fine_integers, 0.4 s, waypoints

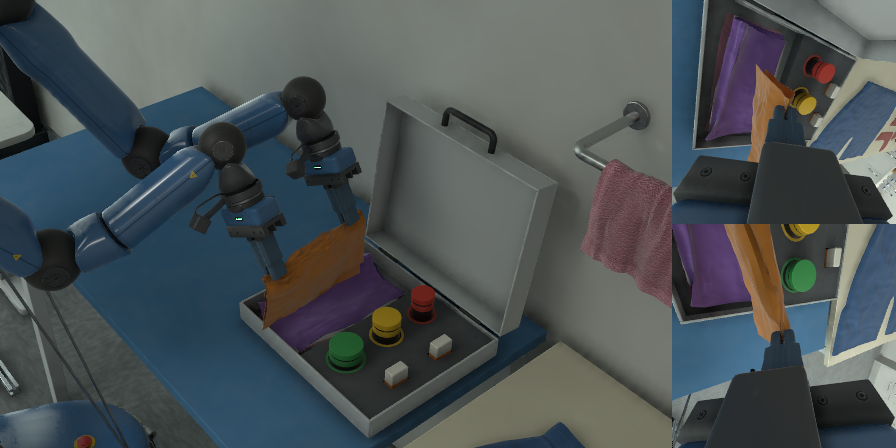R 586 30 193, 41 -22 -89, 78 -43 46, 3. L 675 198 193, 40 -22 -89, 78 -42 46, 2. Base. Camera 926 -1102 1198, -16 77 -61, 98 21 0
58606,3034,19292,23319,13858,3414,291,67500,19799,19253,23256,13933,3310,216,0,0,0

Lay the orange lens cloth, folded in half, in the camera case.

63436,4943,17865,24409,11953,2826,396,75002,20087,17930,24353,11993,2781,300,2,-5,-1
